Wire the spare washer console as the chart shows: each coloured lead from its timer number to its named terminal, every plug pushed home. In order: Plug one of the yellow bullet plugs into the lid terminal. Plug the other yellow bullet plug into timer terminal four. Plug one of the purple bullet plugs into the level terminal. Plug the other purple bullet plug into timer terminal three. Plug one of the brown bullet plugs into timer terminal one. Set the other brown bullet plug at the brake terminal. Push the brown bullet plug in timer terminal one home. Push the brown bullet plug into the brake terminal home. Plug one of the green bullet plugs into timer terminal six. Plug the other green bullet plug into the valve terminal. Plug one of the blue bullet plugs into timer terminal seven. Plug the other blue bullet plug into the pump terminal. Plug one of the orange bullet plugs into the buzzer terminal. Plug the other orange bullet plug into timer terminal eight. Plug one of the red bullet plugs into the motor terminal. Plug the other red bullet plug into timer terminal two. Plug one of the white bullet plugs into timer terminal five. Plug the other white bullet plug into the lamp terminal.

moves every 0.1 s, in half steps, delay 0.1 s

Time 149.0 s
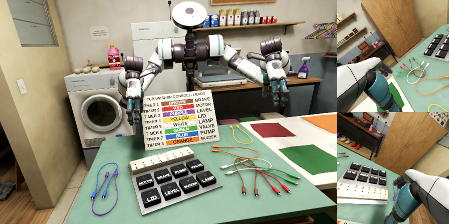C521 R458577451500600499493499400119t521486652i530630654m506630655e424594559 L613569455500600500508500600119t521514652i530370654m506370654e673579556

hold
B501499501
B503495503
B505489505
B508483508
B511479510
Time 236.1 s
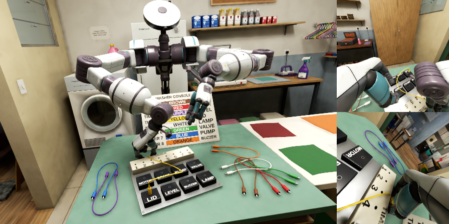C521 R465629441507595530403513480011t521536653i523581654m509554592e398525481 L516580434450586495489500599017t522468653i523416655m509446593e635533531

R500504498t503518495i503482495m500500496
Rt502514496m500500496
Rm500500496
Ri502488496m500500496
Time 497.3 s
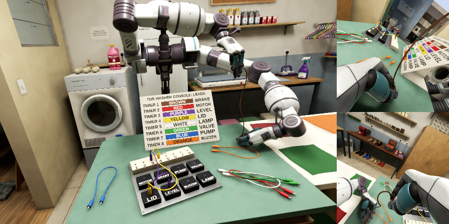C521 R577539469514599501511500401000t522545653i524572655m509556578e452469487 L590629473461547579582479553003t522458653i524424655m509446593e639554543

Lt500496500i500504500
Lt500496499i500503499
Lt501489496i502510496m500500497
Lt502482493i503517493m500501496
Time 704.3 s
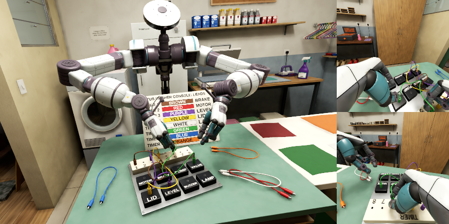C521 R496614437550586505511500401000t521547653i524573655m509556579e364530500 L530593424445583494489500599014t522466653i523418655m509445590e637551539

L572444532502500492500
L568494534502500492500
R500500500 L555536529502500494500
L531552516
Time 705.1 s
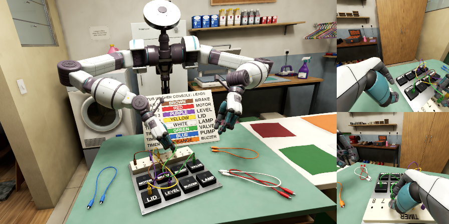C521 R496615437550586505511500401000t521547653i524573655m509556579e364530500 L547592432450586495489500599014t522466653i523418655m509446592e645548550

hold
R500500502500500498500
R500502504502500496500
R500502506
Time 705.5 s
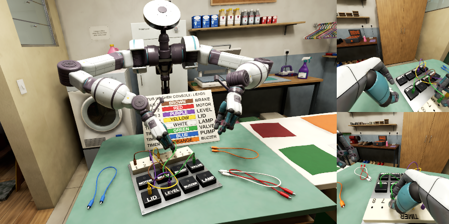C521 R496615437550586505511500401000t521547653i524573655m509556579e364531500 L547592432450586495489500599014t522466653i523418655m509446592e645548550

R502502506
R502504504
R500506502
R500510500 L500500500
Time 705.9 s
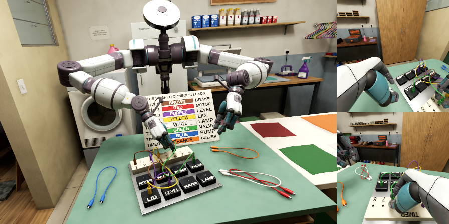C521 R496615438551586506511500401000t521547653i524573655m509556579e363531500 L547592432450586495489500599014t522466653i523418655m509446592e645548550

R500514500
R500510500
hold
hold
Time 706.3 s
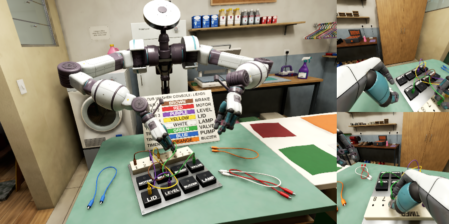C521 R496616438552585506511500401000t521546653i524573655m509556579e364532501 L547592432450586494489500599014t522466653i523418655m509446592e645548550

hold
R500502500
R500498500
R498496502
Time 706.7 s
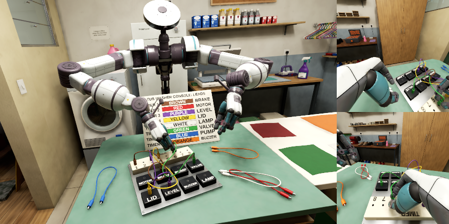C521 R496616438552585506511500401000t521546653i524573655m509556579e363532501 L547592432450586495489500599014t522466653i523418655m509446592e645548550

R498496504
R498498504
hold
R500506500
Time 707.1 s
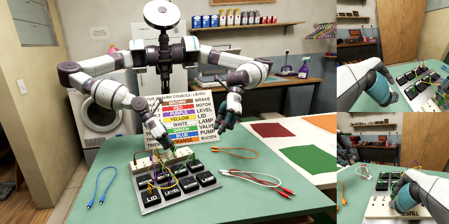C521 R496616439551586506511500401000t521547653i524573655m509556579e363532501 L547592432450586495489500599014t522466653i523418655m509446592e645548550

R500512500
hold
hold
hold
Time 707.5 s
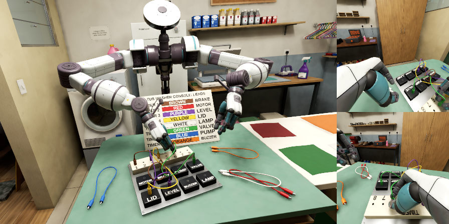C521 R496617439552585506511500401000t521547653i524573655m509556579e363533501 L547592432450586495489500599014t522466653i523418655m509446592e645548550

R500506500
R500510500
R500514500
R498516500e502502498
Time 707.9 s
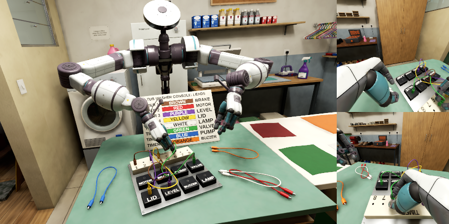C521 R496617439552585506511500401000t521547653i524573655m509556579e363533501 L547592432450586495489500599014t522466653i523418655m509446592e645548550

R498516500e502502498
R500518500e502506498
R500522500 Le502492498
R498524500
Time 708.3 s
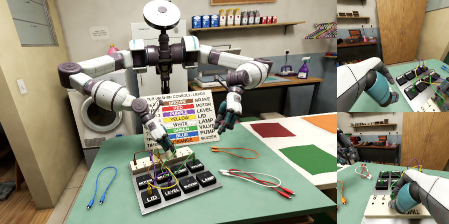C521 R496618439552585506511500401000t522546653i524573655m509556579e363533501 L547592432450586495489500599014t522466653i523418655m509446592e645548550

R500518498
R500516500
hold
Rt501520492
hold
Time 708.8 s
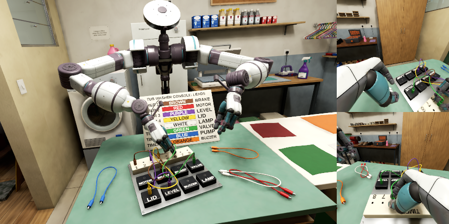C521 R496619439552585506511500401000t522547653i524573655m509556579e363534501 L547592432450586494489500599014t522466653i523418655m509446592e645547550

R500512500500500500500t500510497i501489497
R500504500t500500501i500500501
R500502500i500501500
Rt501500500
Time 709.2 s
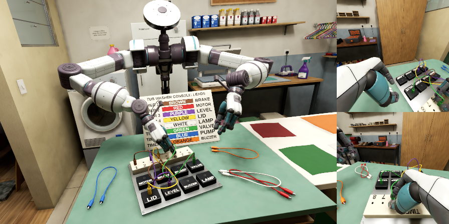C521 R496619439552585505511500401000t522545654i524574656m509556579e363535501 L547592432450586495489500599014t522466653i523418655m509446592e645547550

R500500500t500500499i500500499
R498494500t500499499i500501500
R498484500t500495499i499505499m500500501
R498474500t500490499i499509499m500501504
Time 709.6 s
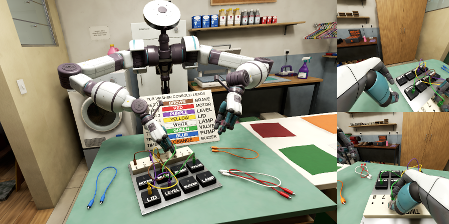C521 R496618439552585506511500401002t522543653i524575655m509556579e363534501 L547592432450586495489500599014t522466653i523418655m509446592e645547550

R494456500t500488500i498511500m500498508e492466504
R492434500t500489500i499509500m500496507e488450505
R488412499i499504500m500499507e481440511
R482398499500498500500t500497500m500500506e477432517
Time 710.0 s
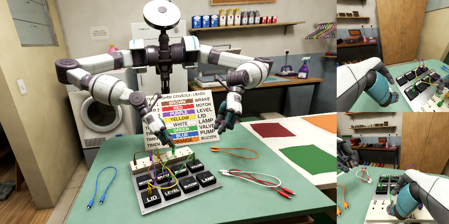C521 R494607438552585505511499401019t522531653i523587655m509553587e361528502 L547592431450586494489500599014t522466653i523418655m509446592e645547550

R472394496m500502504e473430525
R460404496m500500503e468438532
R456432496e470454532
R460464494
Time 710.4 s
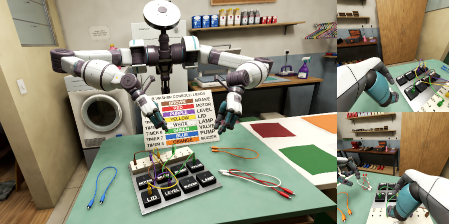C521 R488585438552585505511499401021t522529653i522587654m509554592e355514508 L547592432450586495489500599014t522466653i523418655m509446592e645547550

R474488497
R490498497
hold
hold
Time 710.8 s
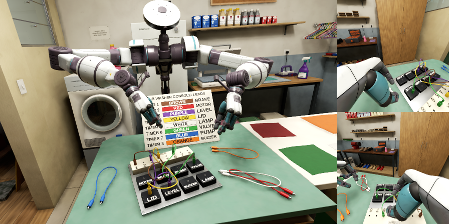C521 R483582437552585505511499401021t521529653i522587654m509554593e351511512 L547592432450586495489500599014t522466653i523418655m509446592e645547550

hold
Rt500499501i500502501
Rt500490502i499512502
Rt500475502i499527501
Rt500466500i500531499
